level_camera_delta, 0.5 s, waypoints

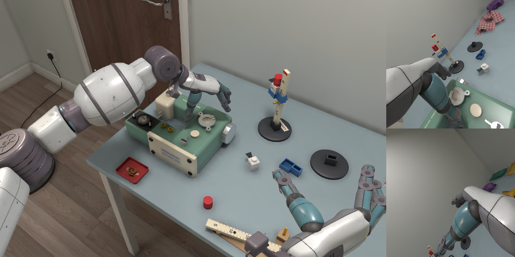R 209 481 338, 12 15 98, 99 -13 -10, 119, tips 21 -14 152, 30 130 154, 6 130 155. L 29 779 818, 7 100 2, -94 7 -34, 117, tips 21 13 152, 33 -125 155, 9 -123 154. Base. Camera 931, -2 72 69, 100 2 0

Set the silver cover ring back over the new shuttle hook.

L500504500500500500486t500487501i500505499m500502500 B500500500
